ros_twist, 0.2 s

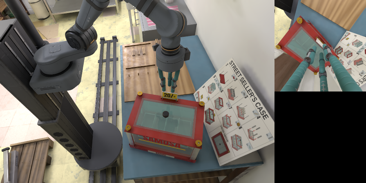R 557 -161 281, 1 -1 -100, 36 93 0, 28. Base. Camera 441 -647 875, -3 63 -77, 99 -8 -10

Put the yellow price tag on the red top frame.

twist: {linear: {x: -0.063, y: 0.021, z: 0.162}, angular: {x: 0.00, y: 0.00, z: 0.00}}
gripper: {position: 0.060}
cmd_vel: {linear: {x: 0.000, y: 0.000}, angular: {z: 0.00}}
